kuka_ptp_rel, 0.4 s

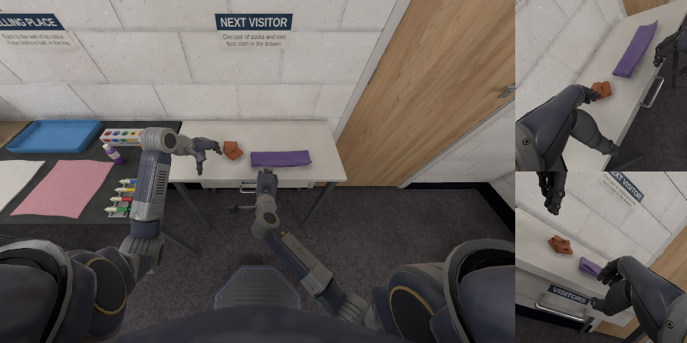R joints -3 -4 -39 93 -66 -48 77, 478 -13 844, 55 4 -83, 83 -12 55, 35, tips 15 22 124, 21 72 125, 4 72 126, -12 72 121, -27 75 109. L joints 36 31 -37 97 34 -85 -19, 524 186 924, 0 0 -100, -86 50 0, 96, tips 15 12 123, 21 -105 125, 4 -106 126, -13 -107 122, -28 -103 103. Torso joints 609. Base. Head 0 55. Camera 105 1 1460, 57 0 -82, 0 -100 0

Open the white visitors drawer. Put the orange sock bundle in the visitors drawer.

R: PTP_REL {A1 -11.91, A2 -5.36, A3 10.42, A4 -3.47, A5 -11.14, A6 3.37, A7 8.10}
R: GRIP(35.3)
L: PTP_REL {A1 -0.01, A2 0.05, A3 0.01, A4 -0.05, A5 0.03, A6 -0.01, A7 0.00}
